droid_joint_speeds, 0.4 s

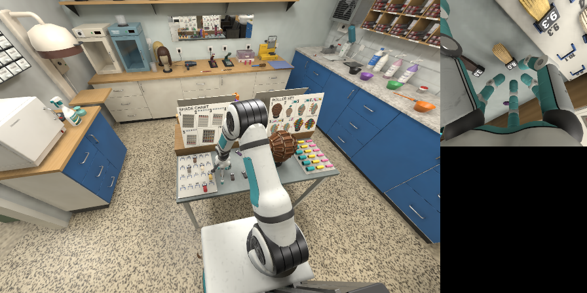R joints -7 46 110 -13 15 31, 583 47 43, 17 -4 -98, 96 -21 17, 93, tips 0 -119 127, 26 -8 146, 13 19 147, -13 18 147, -25 -8 147. Torso joints 762. Base. Head -11 48. Camera 20 173 906, 65 -13 -75, -19 -98 0

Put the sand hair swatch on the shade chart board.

[0.00, 0.05, -0.02, -0.02, -0.03, 0.01, 0.41, 0.000, 0.000, 0.000, 0.000, 0.000, 0.000, 0.000, 0.000, 0.000, 0.000, 0.000, 0.000, 0.000, 0.000, 0.000, 0.000, 0.000, 0.000, 0.000, 0.00, 0.00]
